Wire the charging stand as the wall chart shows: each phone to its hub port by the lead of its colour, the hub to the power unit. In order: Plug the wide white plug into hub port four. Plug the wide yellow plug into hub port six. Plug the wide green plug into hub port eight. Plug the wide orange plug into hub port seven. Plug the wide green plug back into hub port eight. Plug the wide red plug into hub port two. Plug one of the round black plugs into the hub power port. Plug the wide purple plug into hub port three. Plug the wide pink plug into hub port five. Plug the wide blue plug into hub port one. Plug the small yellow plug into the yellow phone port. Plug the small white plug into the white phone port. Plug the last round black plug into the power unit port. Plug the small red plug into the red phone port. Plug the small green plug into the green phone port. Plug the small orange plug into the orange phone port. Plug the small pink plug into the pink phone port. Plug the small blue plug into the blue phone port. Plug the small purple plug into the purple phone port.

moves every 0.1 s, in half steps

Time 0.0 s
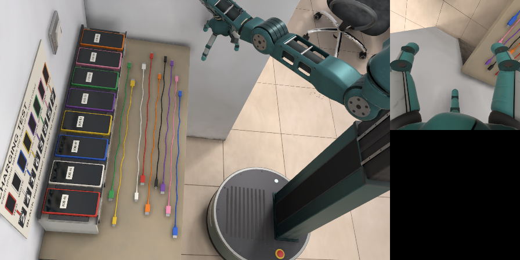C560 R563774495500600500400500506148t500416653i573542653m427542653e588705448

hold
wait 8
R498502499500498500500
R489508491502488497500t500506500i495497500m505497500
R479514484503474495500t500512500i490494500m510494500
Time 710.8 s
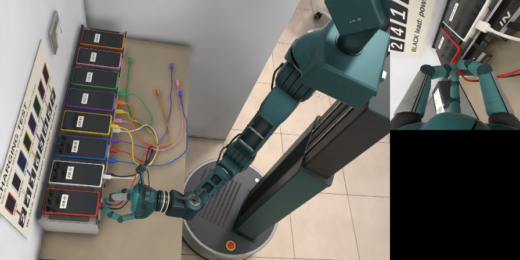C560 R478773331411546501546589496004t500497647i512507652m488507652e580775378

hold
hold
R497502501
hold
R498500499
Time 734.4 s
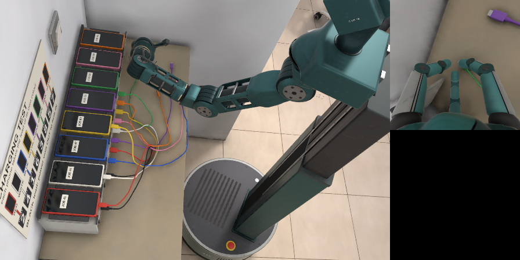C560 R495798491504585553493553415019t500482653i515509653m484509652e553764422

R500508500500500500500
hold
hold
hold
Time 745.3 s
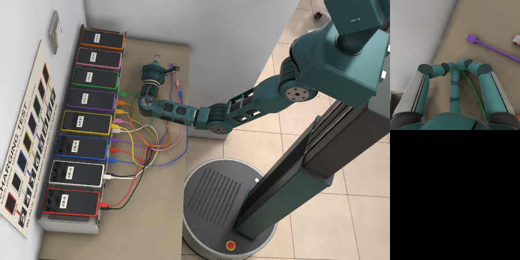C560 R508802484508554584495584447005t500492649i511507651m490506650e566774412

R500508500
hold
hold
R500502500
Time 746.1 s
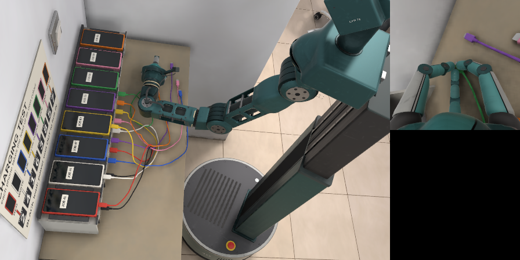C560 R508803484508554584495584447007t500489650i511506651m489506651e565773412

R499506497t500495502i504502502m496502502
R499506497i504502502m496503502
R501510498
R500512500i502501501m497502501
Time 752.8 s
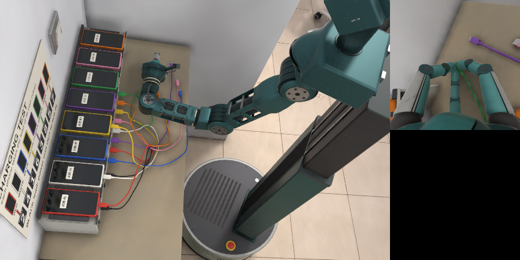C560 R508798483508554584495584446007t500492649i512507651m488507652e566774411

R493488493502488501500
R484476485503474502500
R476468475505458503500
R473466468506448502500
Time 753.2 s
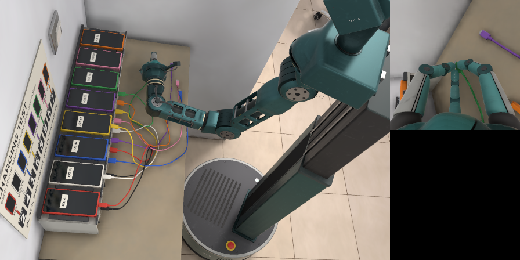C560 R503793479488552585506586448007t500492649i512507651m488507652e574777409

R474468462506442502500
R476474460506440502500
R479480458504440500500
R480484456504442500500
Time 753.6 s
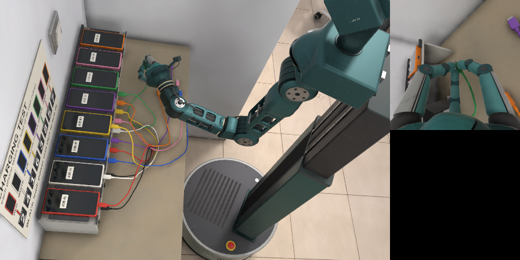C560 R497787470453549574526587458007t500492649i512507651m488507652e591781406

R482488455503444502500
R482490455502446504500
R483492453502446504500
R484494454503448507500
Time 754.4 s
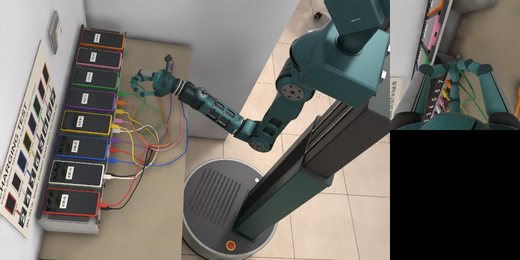C560 R489785449412542524540591488007t500492649i512507651m488507652e605782402

R490504453503456509500
R490506460502462508500
R483512475501474506500
R472518489501488503500
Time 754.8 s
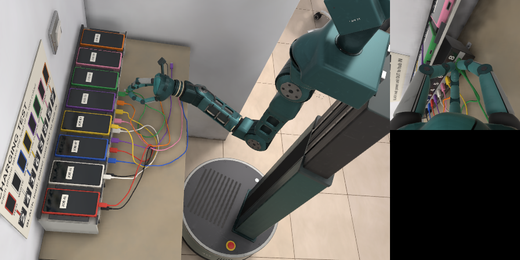C560 R486787441407537503537593499007t500492649i512507651m488507652e603782403

R473518497
R481516500
R492510502
hold
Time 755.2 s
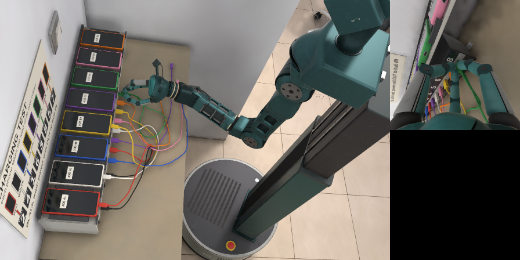C560 R483790441407537503537593499007t500492649i512507651m488507652e599782405

R500502500
hold
hold
hold
hold
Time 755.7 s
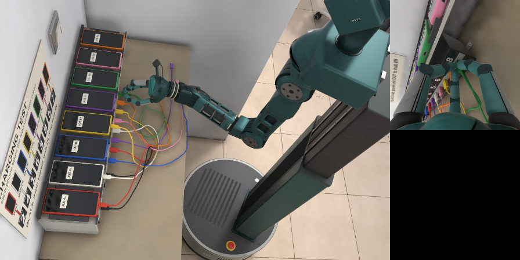C560 R483790441407537503537593499007t500492649i512507651m488507652e599782405

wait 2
Rt500499500
Rt500497501i496498498m505497498
Rt500494502i499500500m501499500
R500502500t500494503i501501501m499501501
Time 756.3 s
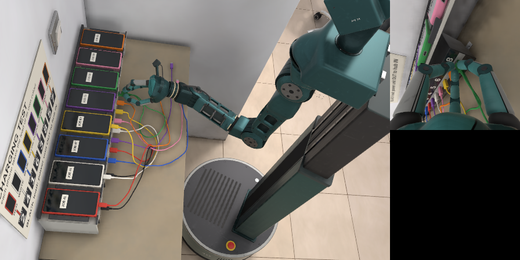C560 R483790441407537503537593499010t500489650i512507652m488507652e599782405

Rt500495502i501501501
hold
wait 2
R500502500
R500504500
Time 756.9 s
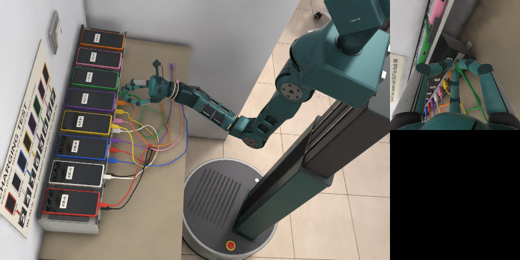C560 R483790441407537503537593499015t500484652i514508653m487508653e599782405

hold
R499504502
hold
hold
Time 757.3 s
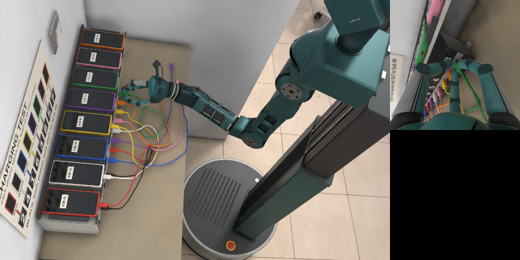C560 R483791442407537503537593499015t500484652i514508653m486508653e599782405

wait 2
Rt500501500
R500502500i499499499m501499499
Rt500504498i494497497m506497497
R501500498t500507496i489494494m511494494
Rt500511494i485491491m515491491
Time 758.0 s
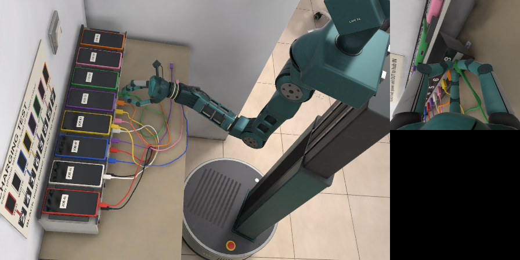C560 R483791441407537503537593499011t500488651i512507652m487507652e600782405

R502498501t500508496
R502496501i486492492
R503494499t500501500
R506490499
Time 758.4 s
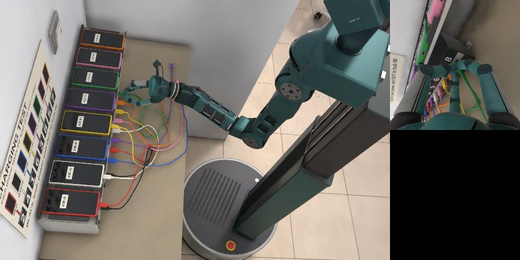C560 R483790441407537503537593499005t500496647i512507652m488507652e600782405

R510486499
R513484501
R514486500
R508490498
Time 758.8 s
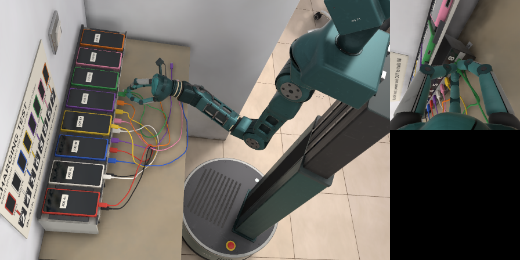C560 R486787441407537503537593499005t500496647i512507651m488507652e602782404

hold
hold
hold
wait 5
R509490501
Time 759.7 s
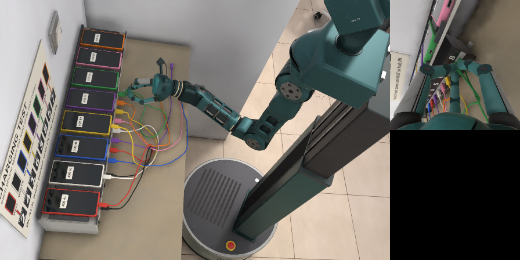C560 R486787441407537503537593499005t500496647i512507651m488507652e602782404

R519478500498498499500
R522470500498498496500
R517466499497496493500
R510466499497496491500
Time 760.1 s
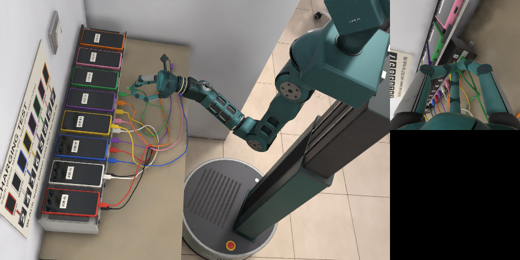C560 R490781441408539501539592498005t500496647i512507651m488507652e604782403

R503466499498498489500
R496466500498500489500
R492466497497500491500
R492470497497500491500
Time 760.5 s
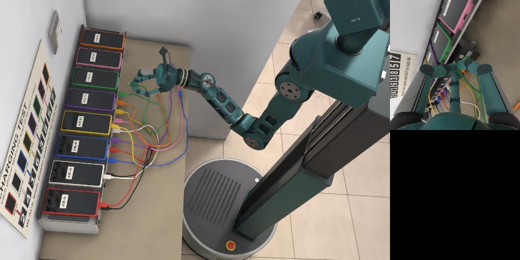C560 R490774441411546499546589497004t500496647i512507651m488507652e601782404

R491476499497502493500
R480492501498502496500
R471508500
R478510500
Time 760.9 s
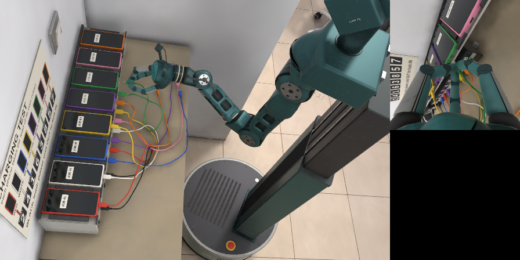C560 R486772441413549499549587495004t500496647i512507651m488507652e597782407

hold
R500500500
hold
hold
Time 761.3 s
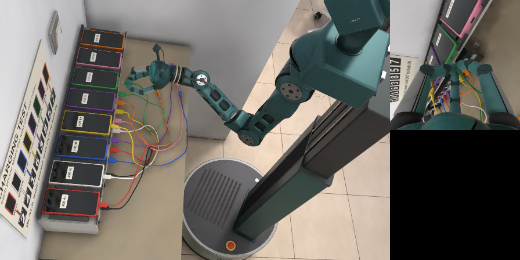C560 R485773441413549499549587495004t500496647i512507651m488507652e596782407

hold
hold
hold
hold
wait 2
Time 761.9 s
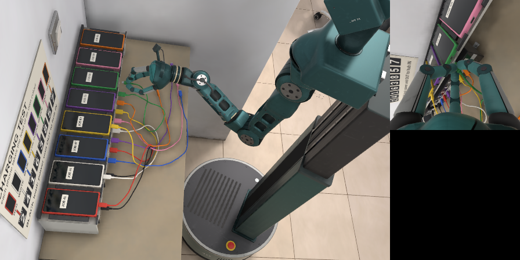C560 R485773441413549499549587495004t500496647i512507651m488507652e596782407

hold
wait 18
R493500500
R486500500503502499500
R486500500
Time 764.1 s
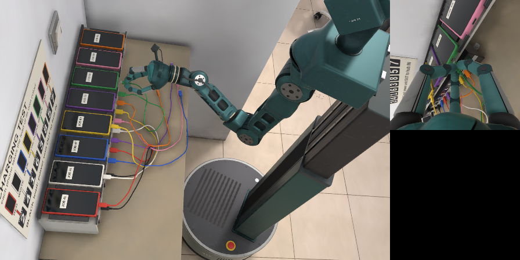C560 R483773441413549501549587496004t500496647i512507651m488507652e595782408

R492500502
R497500501
R498500499
R498500499
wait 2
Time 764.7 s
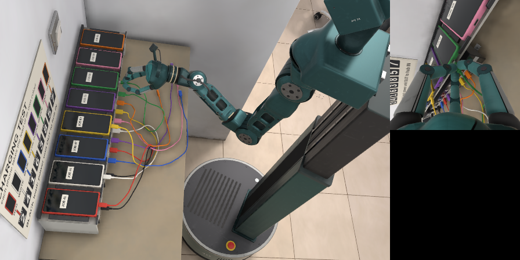C560 R482773441413549501549587496004t500496647i512507651m488507652e594782408

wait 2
R497500501
R494500501
R494500501
R496500500
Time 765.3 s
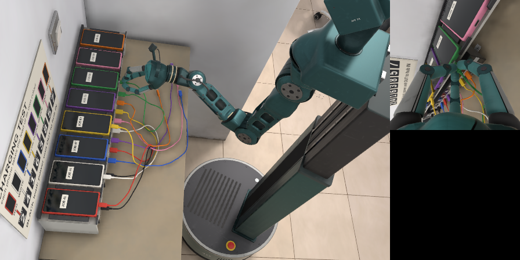C560 R481773441413549501549587496004t500496647i512507651m488507652e594782408

R494498498
hold
R496500500
hold
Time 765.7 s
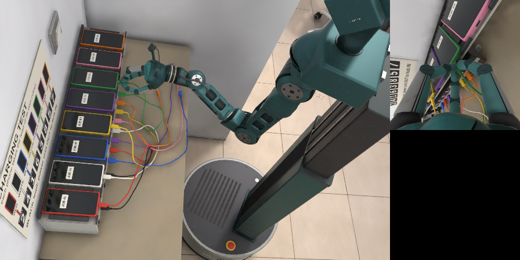C560 R481773441413550501549587496004t500496647i512507651m488507651e593782409

R494500501
Rm514492492
hold
hold
hold
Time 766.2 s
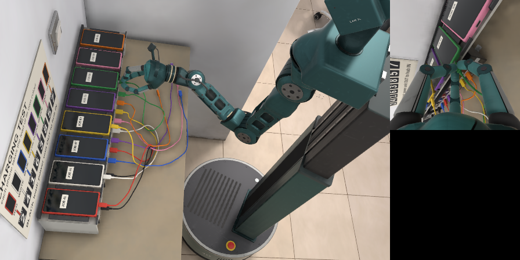C560 R480773441413550501550587496004t500496647i512507651m488507651e593782409

R498502499
hold
R498500499
R500496500
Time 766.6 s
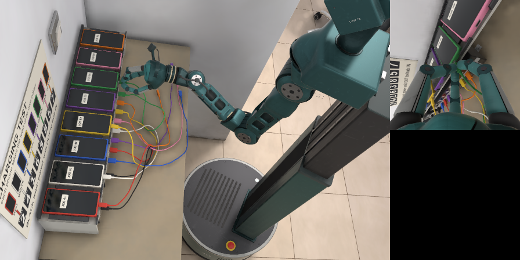C560 R481773441413550501549587496004t500496647i512507651m488507651e593782409

hold
R497498501
R496500500
hold
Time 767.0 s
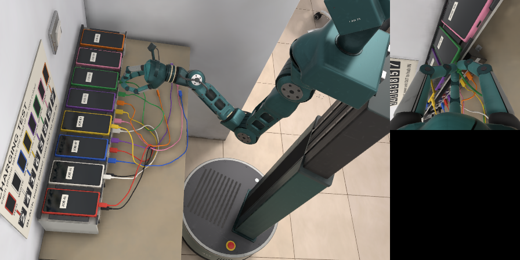C560 R480773441413550501549587496004t500496647i512507651m488507651e593782409

hold
R494502501
hold
R494502498
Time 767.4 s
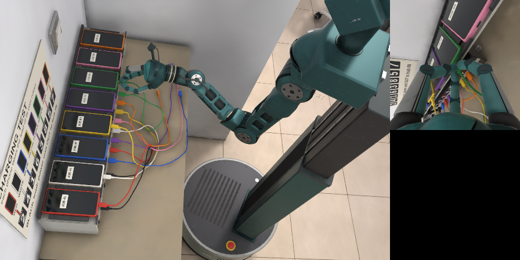C560 R480773441413550501549587496004t500496647i512507651m488507651e593782409

hold
hold
R491502499
hold
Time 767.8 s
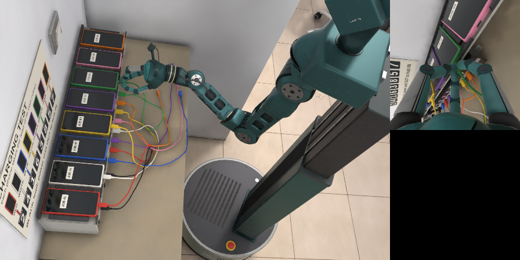C560 R480773441413550501549587496004t500496647i512507651m488507651e593782409

R491500499
R490500501
R490502501499500497500
R490504501
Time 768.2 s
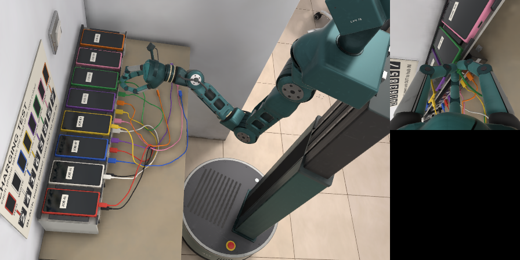C560 R480773441414550501550586495004t500496647i512507651m488507651e592781409

R488502500
R488502500501500498500
R488502500
R487502499499500497500
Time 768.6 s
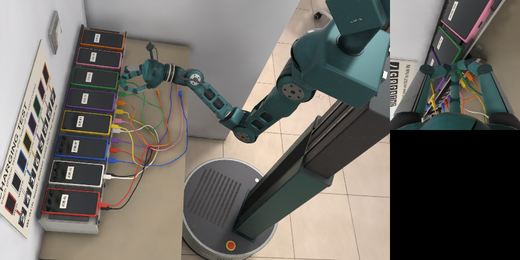C560 R480772441414551501551586496004t500496647i512507651m488507651e592781409

R486502500499500497500
R486502500500500496500
R488502500
hold
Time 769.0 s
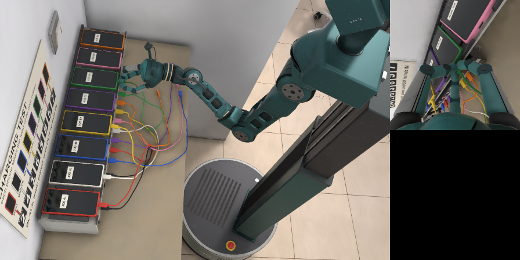C560 R479773441416554501554584496004t500496647i512507651m488507651e590781410

R488502500499500497500
R487502499
R487502499499500497500
R486502500
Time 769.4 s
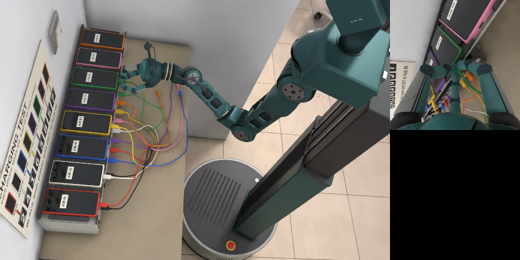C560 R479772441417555501555583495004t500496647i512507651m488507651e589781411

R487502499499498497500
R488502500500498496500
R488502500
R487502499501500498500
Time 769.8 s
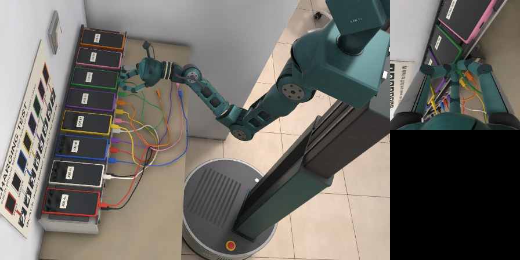C560 R478772441418557500557582496004t500496647i512507651m488507651e588781411

R487502499499500497500
R488502500499500497500
R488502500499500497500
R488502500501500498500
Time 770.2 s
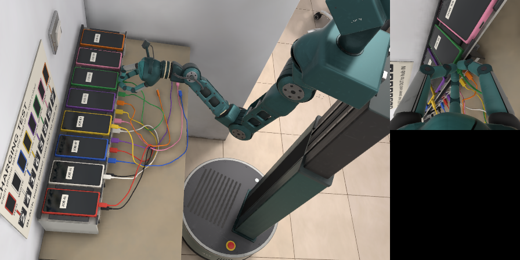C560 R478772441419559500559580496004t500496647i512507651m488507651e587781412

R488502500501500498500
hold
R491502499
hold
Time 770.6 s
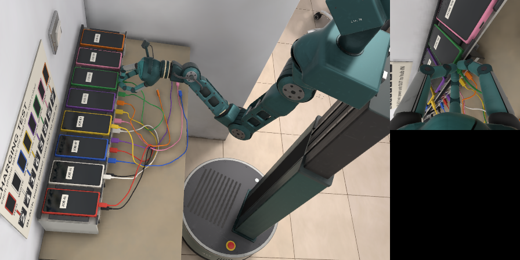C560 R478772441420560501560580496004t500496647i512507651m488507651e587780412

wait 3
R493502500
hold
R491502499
hold
hold
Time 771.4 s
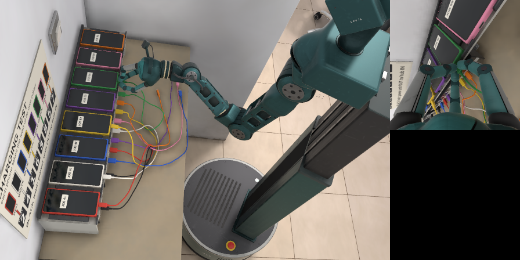C560 R478772441420560501560580496004t500496647i512507651m488507651e587781412

R491502499499500497500
R497502501500500500500
hold
hold
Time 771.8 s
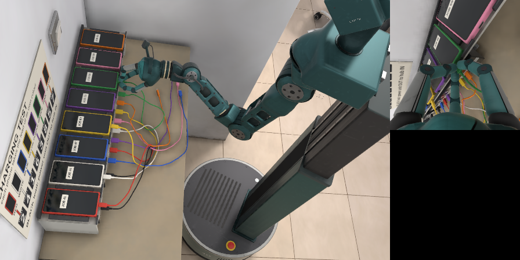C560 R478773441420560501560580496004t500496647i512507651m488507651e587781412

hold
hold
hold
R497502501
hold
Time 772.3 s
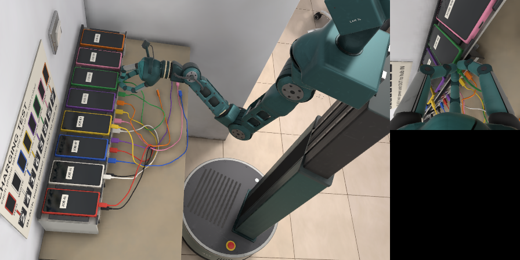C560 R479773441420560501560580496004t500496647i512507651m488507651e587781412

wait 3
Rt500498501i489494494m512493494
R496502500t500492503i496498498m504497498
Rt500487505i503501501m498501501
Rt500488504i504502501m496502501
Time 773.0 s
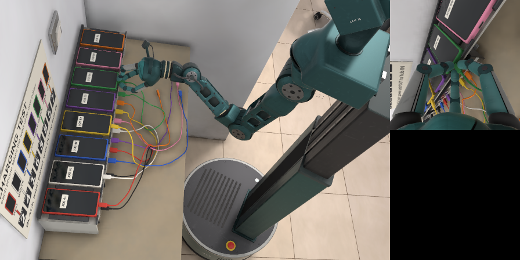C560 R478773441420560501560580496013t500486651i513508652m487508652e587781412

Ri504502501m496502501
Rt500497501i503502501m497502500
Ri501501500m499501500
hold
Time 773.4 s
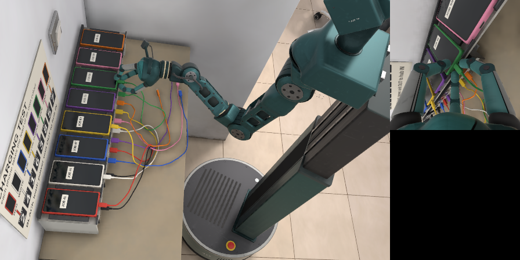C560 R478773441420560501560580496021t500481652i516509653m484509652e587781412

hold
hold
R503498499
R507494500
R509490501
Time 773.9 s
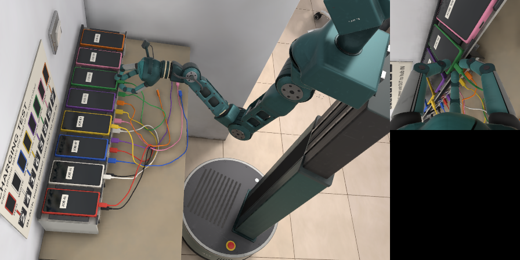C560 R479772441420560501560580496021t500481652i516509652m484509652e588781411

R512486500
R514480500
R517480499
R514486500
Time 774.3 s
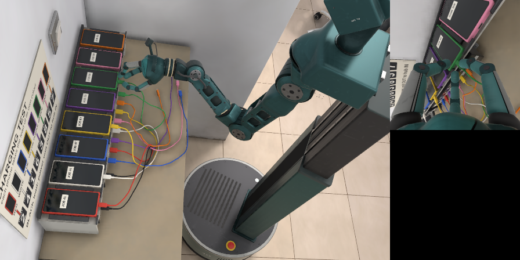C560 R482768441420560501560580496021t500481652i516509652m484509652e588781411

R507494500
hold
hold
hold
R519494500
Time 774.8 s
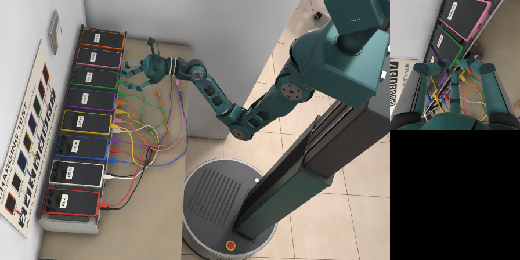C560 R483768441420560501560580496021t500481652i516509652m484509652e589781411

R536488499501502503500
R537490502503508514500
R526494507506516523500
R521496511506524528500
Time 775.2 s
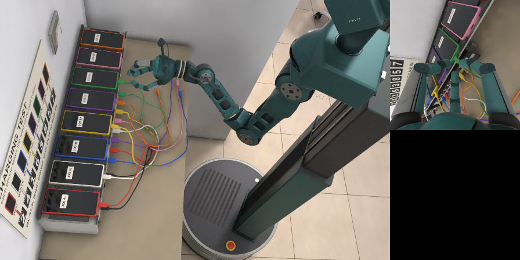C560 R489766442415553507552585495021t500481652i516509652m484509652e597782407

R523496512505528529500
R525496513506530528500
R526496515504530524500
R521498511501524517500
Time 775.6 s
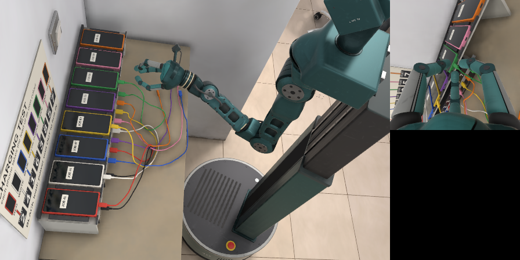C560 R494764445410535527533594489021t500481652i516509652m484509652e608782401

R516498505501516513500
R511494502502512511500
R511498505500512507500
R512502508500512504500
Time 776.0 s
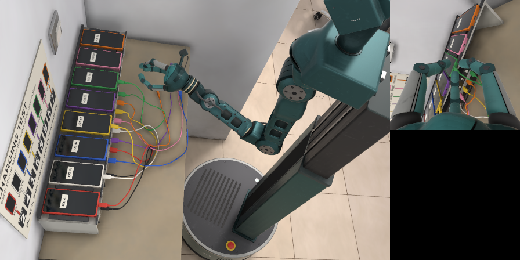C560 R497763447411527537524596486021t500481652i516509652m484509652e612782400

R515502507498518506500
R526502507496530509500
R537508509494538510500
R543514511491542506500
